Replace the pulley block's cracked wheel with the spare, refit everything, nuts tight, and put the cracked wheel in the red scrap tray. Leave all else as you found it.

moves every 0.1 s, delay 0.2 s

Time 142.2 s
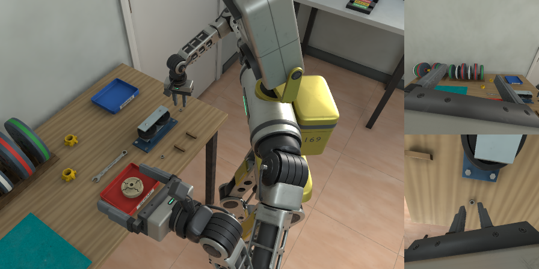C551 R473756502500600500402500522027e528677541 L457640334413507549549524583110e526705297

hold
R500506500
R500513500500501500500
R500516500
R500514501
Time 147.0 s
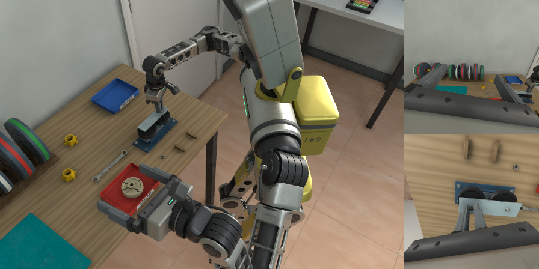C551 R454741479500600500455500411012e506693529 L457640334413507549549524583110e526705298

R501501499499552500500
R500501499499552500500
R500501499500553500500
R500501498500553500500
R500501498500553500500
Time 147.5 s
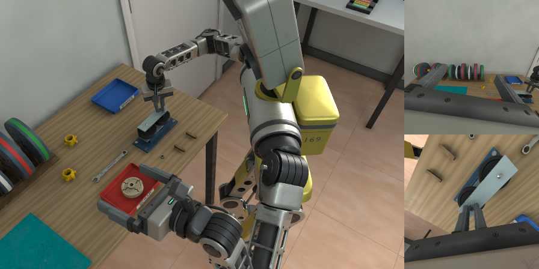C551 R455741479500600500401500489012e506696528 L458640334413507549549524583110e526705298

R500501498499552500500
R500501499499552500500
R499501499500553500500
R499501499500553500500e499499500
R499501499500553501500
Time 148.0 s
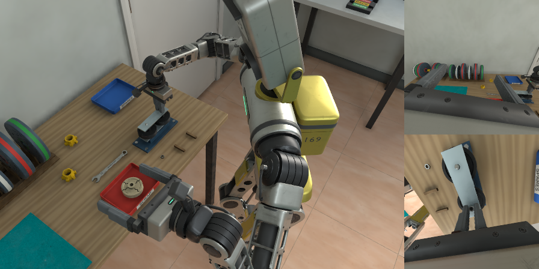C551 R455741479500600500436500577012e507700526 L458640334413507549549524583110e526705297

R499501499500553501500
R499501499500552500500e500499501
R499501499500552500500
R499501499500553500500
R499501500500553500500e500499501
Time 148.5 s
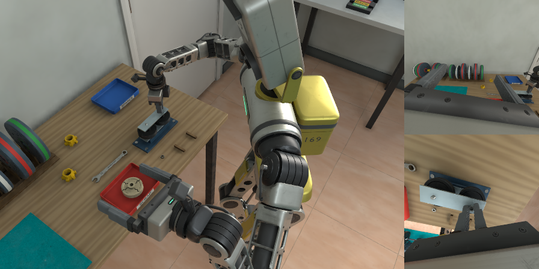C551 R455741479500600500529500596012e507699527 L458640334413507549549524583110e526705298

R499501500500553500500
R499501500500553500500e500501499
R499501500500552500500e500498501
R499501500500552500500
R500501500500549500500
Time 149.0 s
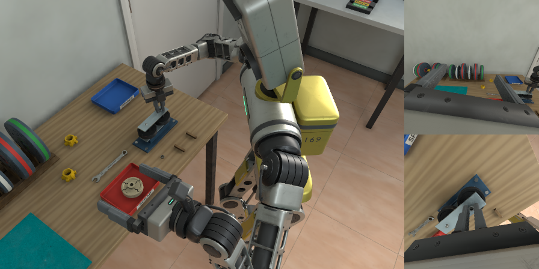C551 R455741479500600500596500528012e507699527 L458640334413507549549524583110e526705297

R500501500500530500500
R500501500500511500500
hold
hold
R500501500500499500510
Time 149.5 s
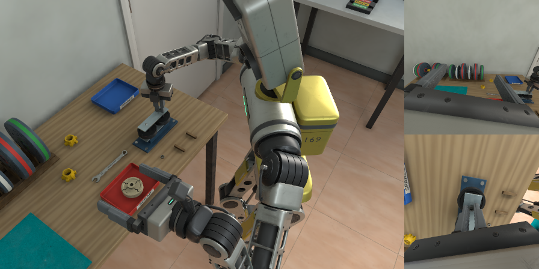C551 R455741479500600500598500481012e507701526 L457640334413507549549524583110e526705297

hold
hold
hold
R500500500500496500500
R500500500500478500500
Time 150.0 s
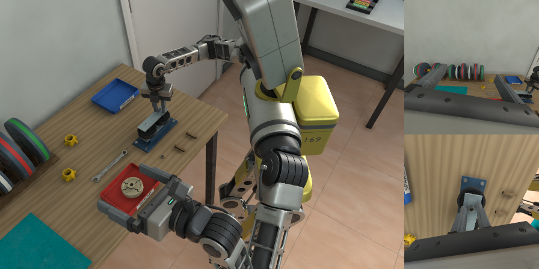C551 R455741479500600500598500481022e507701526 L457640334413507549549524583110e526705297

R500499500500458500500
R500499500500449500500
R500500501500447500500
R500500500500447500500
R500500500500447501500
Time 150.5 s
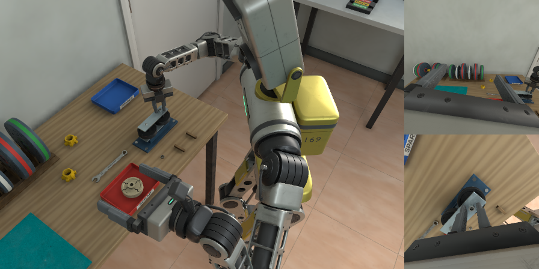C551 R455741479500600500586500552022e506697527 L457640334413507549549524583110e526705297

R500500500500447500500
R500500500500447500500
R500500500500447500500
R500499500500446500500
R500500500500446500500
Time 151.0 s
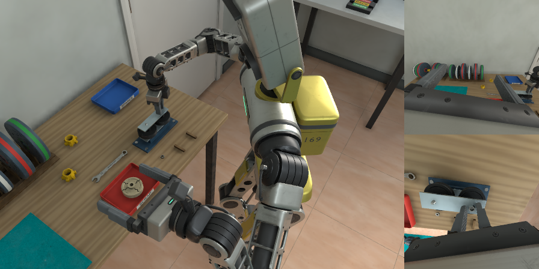C551 R455741479500600500502500600022e506694529 L457640334413507549549524583110e526705297

R499500500500447500500
R500500500500447500500
R500500500499447500500
R500500500499447500500
R500500500500447500500
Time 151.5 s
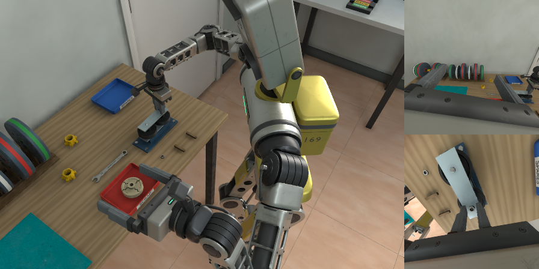C551 R455741479500600500416500555022e505691530 L457640334413507549549524583110e526705297

R500499500500447500500
R500499500500447500500
R500500500500447500500
R500500500500447500500
R500500500500447500500
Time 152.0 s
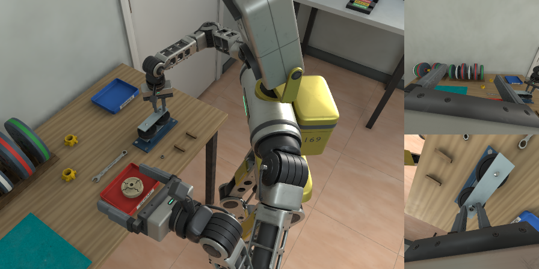C551 R455741479500600500409500459022e505689530 L457640334413507549549524583110e526705297

R500500500500447500500
R500500500500447500500
R500500500500447500500
R500500500500447500500
R500500500500450500500
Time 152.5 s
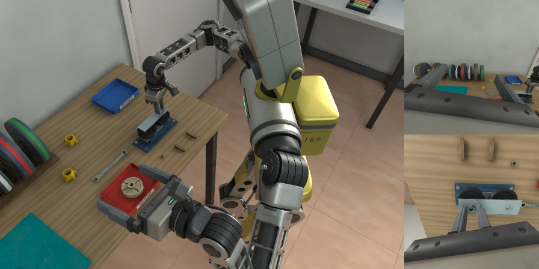C551 R455741479500600500486500401022e504687531 L457640334413507549549524583110e526705297

R500500500500469500500
R500500500500489500500
hold
hold
R500500501500500500478
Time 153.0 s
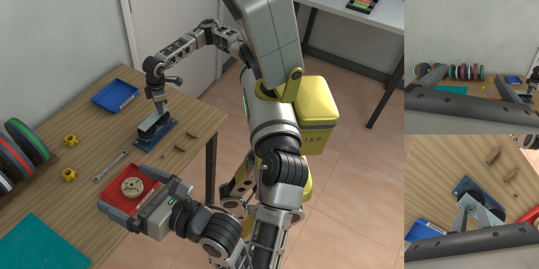C551 R455741479500600500533500406022e504686531 L457640334413507549549524583110e526705297

hold
R500500500
hold
R500500499500504500500
R500500499500523500500
R500500500500542500500
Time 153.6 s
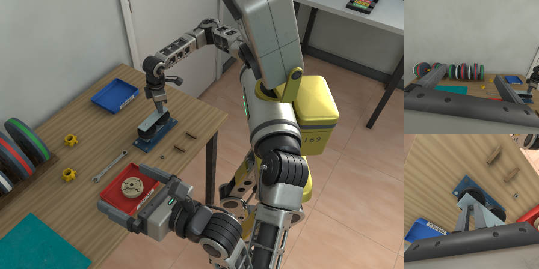C551 R455741479500600500531500405012e504686531 L457640334413507549549524583110e526705297

R500500500500551500500
R500500499500553500500
R500500499500553500500
R500500499500553500500
R500500499500553500500
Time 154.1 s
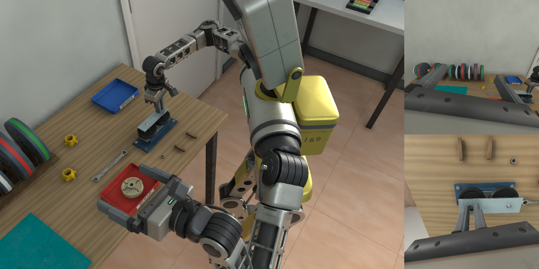C551 R455741479500600500444500417012e504688531 L457640334413507549549524583110e526705297

R500500499500553500500
R500500499500553500500
R500500499500553500500
R500500499500553501500
R500500499500553501500
